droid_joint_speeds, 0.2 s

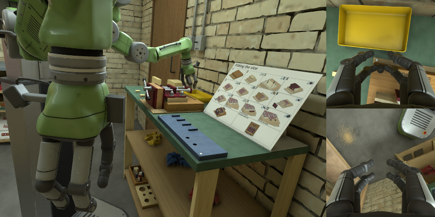R joints 26 -13 77 44 127 138 -9, 469 -384 962, 0 0 -100, -35 94 0, 27, tips 18 -22 147, 18 22 147, -18 22 147, -18 -22 147. L joints 60 -18 70 55 29 -104 114, 320 630 942, 13 33 -93, 79 -60 -10, 30, tips 18 23 146, 18 -23 147, -18 -13 144, -18 15 145. Torso joints 774. Base. Camera 646 -554 1153, -37 88 -29, 91 40 8

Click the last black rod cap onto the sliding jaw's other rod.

[0.00, -0.01, 0.00, 0.00, 0.00, 0.00, 0.00, 0.78, 0.000, 0.000, 0.000, 0.000, 0.000, 0.000, 0.000, 0.000, 0.000, 0.000, 0.000, 0.000, -0.48, 1.09, 0.07, -1.43, 0.63, -1.29, 0.97, 0.76, 0.000, 0.000, 0.000, 0.000, 0.000, 0.000, 0.000, 0.000, 0.000, 0.000, 0.000, 0.000, 0.000, 0.000, 0.000, 0.00]
